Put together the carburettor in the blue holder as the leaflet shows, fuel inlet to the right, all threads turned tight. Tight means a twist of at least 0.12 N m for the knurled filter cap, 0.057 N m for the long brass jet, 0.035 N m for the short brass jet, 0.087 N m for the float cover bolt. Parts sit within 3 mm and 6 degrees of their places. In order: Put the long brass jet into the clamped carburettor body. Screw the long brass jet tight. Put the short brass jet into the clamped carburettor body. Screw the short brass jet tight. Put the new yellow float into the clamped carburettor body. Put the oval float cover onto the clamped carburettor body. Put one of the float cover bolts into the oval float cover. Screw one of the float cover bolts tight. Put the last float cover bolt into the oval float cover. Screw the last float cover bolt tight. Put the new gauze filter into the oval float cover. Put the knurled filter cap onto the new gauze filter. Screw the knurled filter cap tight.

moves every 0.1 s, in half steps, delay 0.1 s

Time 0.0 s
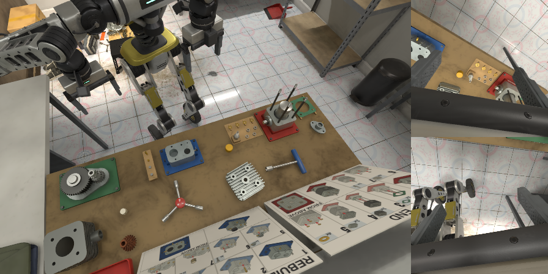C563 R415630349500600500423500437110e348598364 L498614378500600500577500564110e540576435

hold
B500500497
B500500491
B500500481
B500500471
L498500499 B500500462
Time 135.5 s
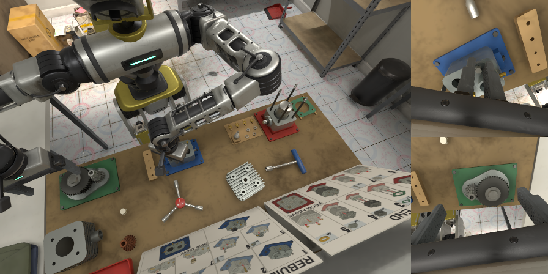C563 R398630284500600500411500453110e335598312 L471665311500600500403500525014e534586338

L506500501500388500500
L506500501498388499500
L507500504500388500500
L506500506500388500500e501486503
L505500507500388500500
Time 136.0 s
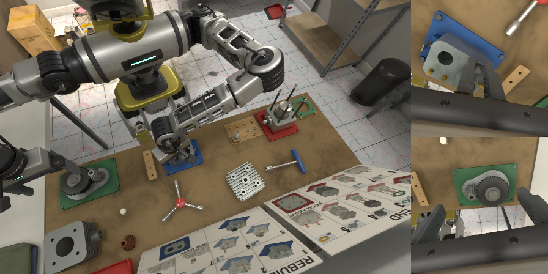C563 R398630284500600500411500453110e335598312 L473665312500600500430500429014e535585339

L503500506500396500494
L503500504500436500500
L500500500500478500496
L500500500500496500500
L498500499500508500500
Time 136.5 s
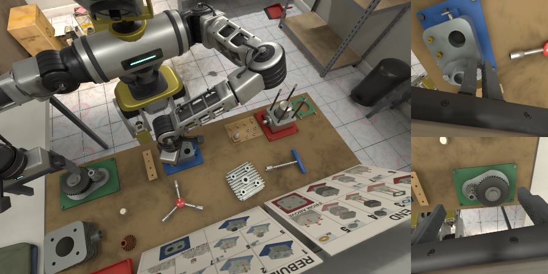C563 R398630284500600500411500453110e335598312 L474665313500600500483500401009e535583339

L497500496500546500500
L497500494500588500500e495502497
L495500493500608500500
L494500494500612500500
L493500496500612500500e496508495
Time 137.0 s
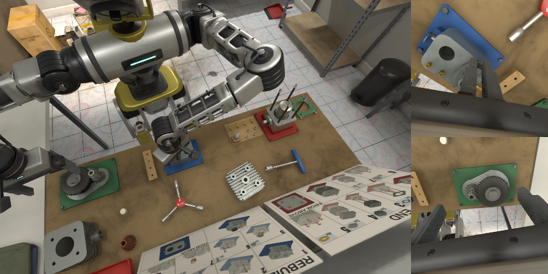C563 R398630284500600500411500453110e335598312 L473665312500600500427501432009e535584339

L492500498500612500500e497506496
L492500498500612500500e499508497
L493500501502612501500e501510498
L492500502502612501500
L494500503500604500500e496502498
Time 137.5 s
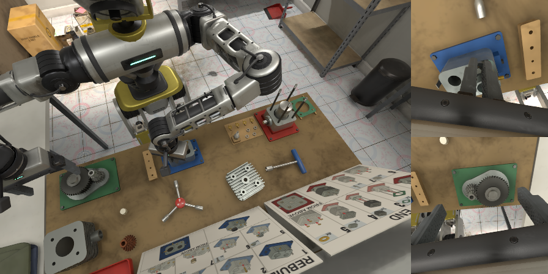C563 R398630284500600500411500453110e335598312 L471665312501600500408500539009e534587337

L496500503499566502500
L499500502502524501510
L500500500502502501505
hold
hold
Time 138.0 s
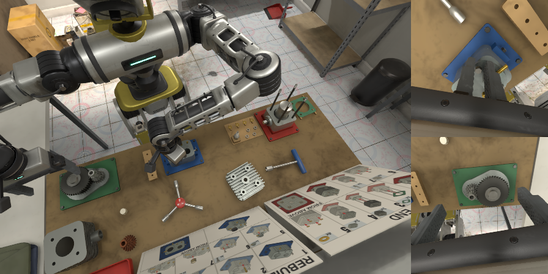C563 R398630284500600500411500453110e335598312 L470665312500600500423500564014e534587337

hold
hold
L503500499498454499500
L506500497498408499500
L508500498500390500500e499490502
L507500499500388500500
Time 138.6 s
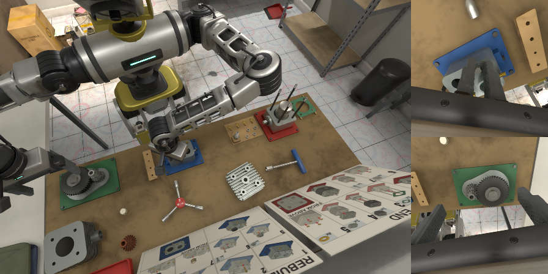C563 R398630284500600500411500453110e335598312 L471665312500600500403500525014e534587338

L506500501500388500500
L508500502500388500500e503490504
L507500504500388500500
L506500506500388500500
L503500506500388500500e501488503
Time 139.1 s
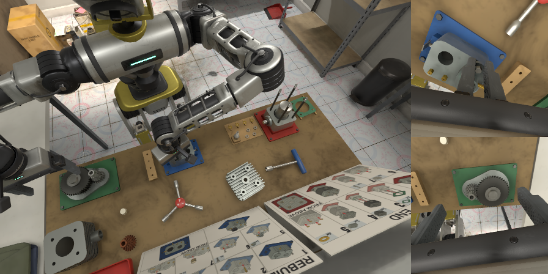C563 R398630284500600500411500453110e335598312 L473665312500600500430500429014e535584339

L503500506500396500494
L503500504500436500500
L502500501500476500496
hold
L500500500501508498497
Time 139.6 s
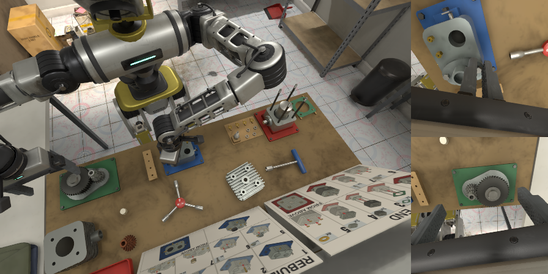C563 R398630284500600500411500453110e335598312 L474665313500600500483500401009e535583339

L499500497500548500497
L498500495500588500497
L497500494500608500497e497508496
L494500494500612500497
L494500494500612500497
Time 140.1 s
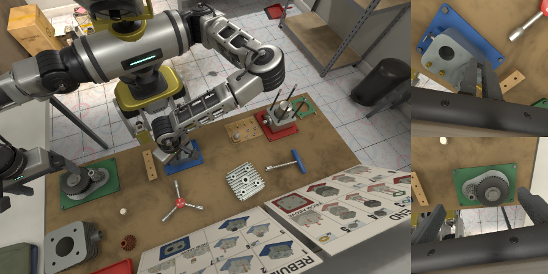C563 R398630284500600500411500453110e335598312 L473665312500600500427500432009e535584339

L493500496500612500497e493504496
L492500498500612500497e493502496
L493500501500612500497e499508497
L493500501500612500500
L494500503500604500497e495502497
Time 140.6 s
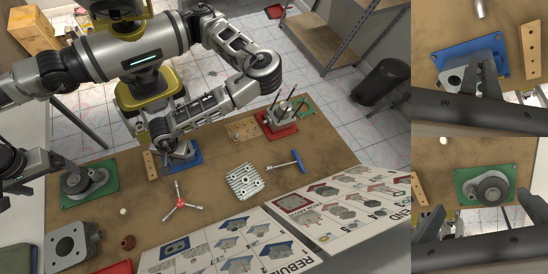C563 R398630284500600500411500454110e335598312 L471665312500600500404500529009e534586338

L496500503500566500497
L497500501500524500505
L500500500
hold
hold
L500500500502492501500
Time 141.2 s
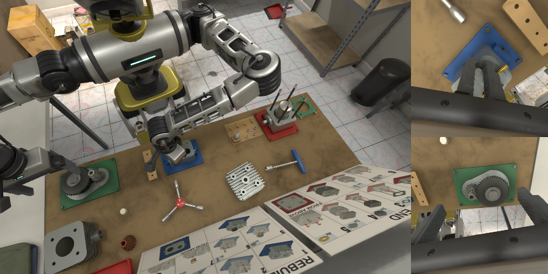C563 R398630284500600500411500453110e335598312 L471665312500600500423501564014e534587337

L503500499500454500500
L506500497500412500500
L508500498500392500500e501492503
L507500499500388500500
L506500501498388499500
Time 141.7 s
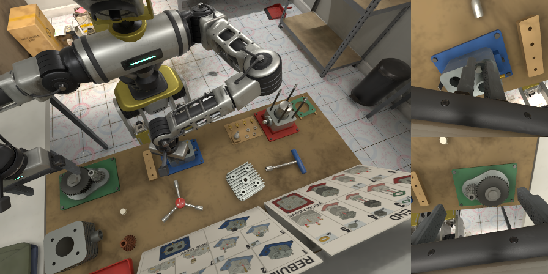C563 R398630284500600500411500453110e335598312 L472665312500600500401500515014e534586338

L508500502500388500500e501490503
L507500504500388500500
L504500505500388500500
L503500506500388500500
L503500506500396500494e499488502
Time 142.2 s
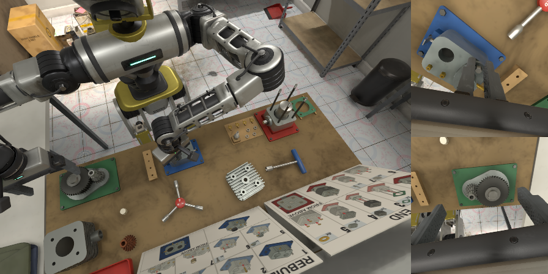C563 R398630284500600500411500453110e335598312 L473666312500600500446500416014e535584339

L503500504500434500500
L502500501500476500496
L500500500
L500500500500508500497
L499500497500548500497
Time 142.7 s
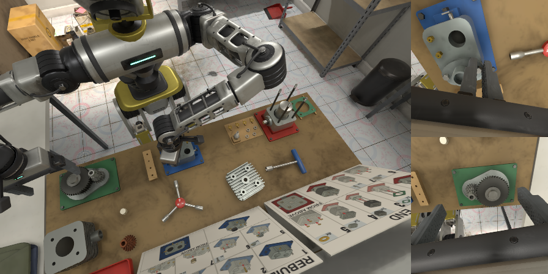C563 R398630284500600500411500453110e335598312 L474666313500600500483500401009e535583339

L497500494500590500497
L497500494500608500497e497510496
L494500494500612500497
L493500496500612500497e491502495
L493500496500612500497
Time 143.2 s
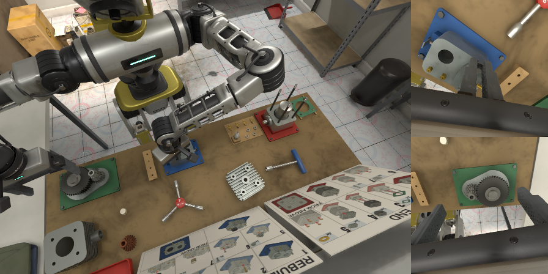C563 R398630284500600500411500453110e335598312 L473666312500600500420500440009e535585338

L492500498500612500497
L493500501500612500500
L492500502500612500497e495502497
L494500503500604500497
L496500503500564500497
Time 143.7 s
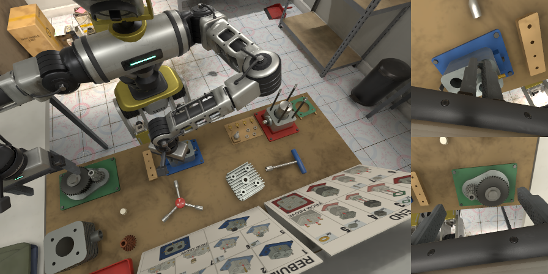C563 R398630284500600500411500453110e335598312 L471666312501600500412501548009e533587337

L499500502500524500505
L500500500
hold
hold
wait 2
L503500499500452500500
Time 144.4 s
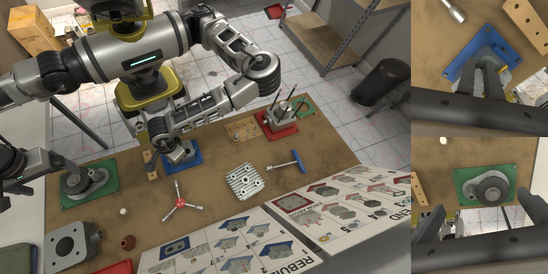C563 R398630284500600500411500453110e335598312 L471666312501600500424501564014e534587337

L506500497500406500500e504494502
L508500498499390502500
L507500499500388500500e503488504
L506500501500388500500
L506498501500388500500
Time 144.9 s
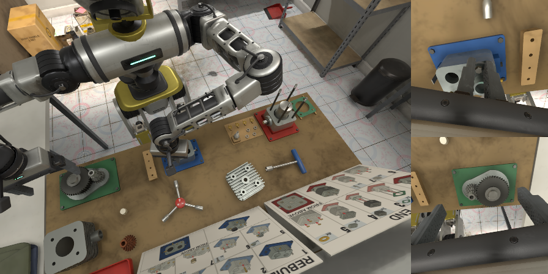C563 R398630284500600500412500453110e335598312 L472666312500600500400500494014e534586338

L507500504500388500500
L506500506500388500500e501488503
L505500507500388500500e501486503
L503500506500396500494e501490503
L503500504500436500500
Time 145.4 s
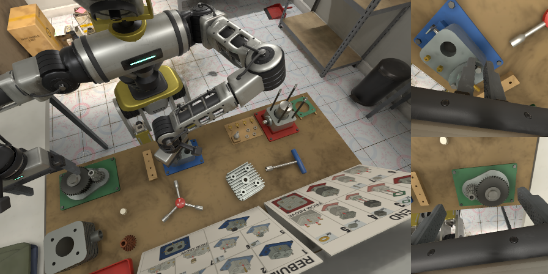C563 R398630284500600500411500453110e335598312 L474666313500600500455500410014e535584339

L502500501501476498496
L500500500
L498500499500508500500
L497500496500548500500
L497500494500590500500e501508498
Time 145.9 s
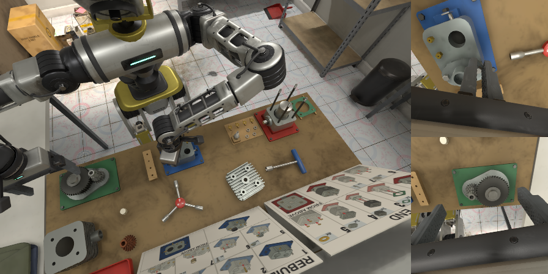C563 R398630284500600500411500453110e335598312 L474666313500600500481500402009e535583339

L497500494500608500500
L494500494500610500500e499508497
L493500496500612500500e499506497
L492500498502612501500e497508496
L492500498502612501500e495504497
